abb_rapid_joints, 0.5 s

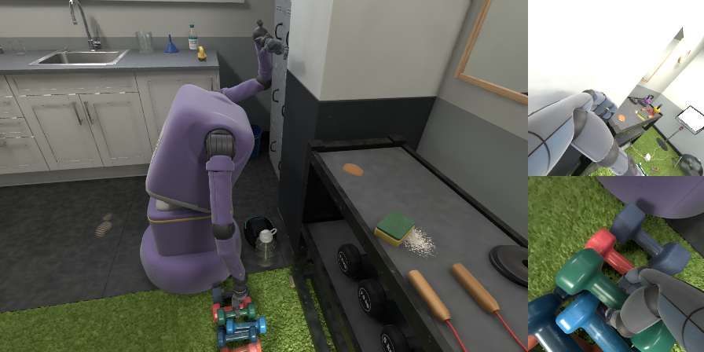R joints 21 31 -51 36 32 -19 -68, 216 -489 107, -1 -72 -69, -5 69 -72, 23, tips 18 31 103, 26 70 107, 7 70 107. L joints 124 26 -22 109 99 -83 105, 459 57 1135, -37 -88 -30, -93 37 8, 83, tips 17 11 104, 26 -92 107, 7 -92 107. Torso joints 17. Camera 178 -1210 1380, 16 81 -56, 98 -18 2
T_ROB_R: MoveAbsJ [20.7,31.0,-51.4,35.7,32.1,-18.7,-67.7], vmax, fine, tool0;
T_ROB_R: g_MoveTo 23.2;
T_ROB_R: Set_thumb [17.9,31.4,102.8];
T_ROB_R: Set_index [26.3,70.2,106.8];
T_ROB_R: Set_middle [7.2,70.2,106.8];
T_ROB_L: MoveAbsJ [124.3,25.6,-22.2,109.2,99.4,-82.8,104.5], vmax, fine, tool0;
T_ROB_L: g_MoveTo 82.6;
T_ROB_L: Set_thumb [16.7,10.8,104.2];
T_ROB_L: Set_index [26.3,-91.8,106.6];
T_ROB_L: Set_middle [7.2,-91.8,106.6];
Set_torso [17.3];

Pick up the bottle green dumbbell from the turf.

T_ROB_R: MoveAbsJ [15.4,36.6,-47.9,49.9,25.6,-25.0,-60.8], vmax, fine, tool0;
T_ROB_R: g_MoveTo 8.5;
T_ROB_R: Set_thumb [19.8,51.2,93.7];
T_ROB_R: Set_index [26.3,44.0,98.6];
T_ROB_R: Set_middle [7.2,55.1,103.7];
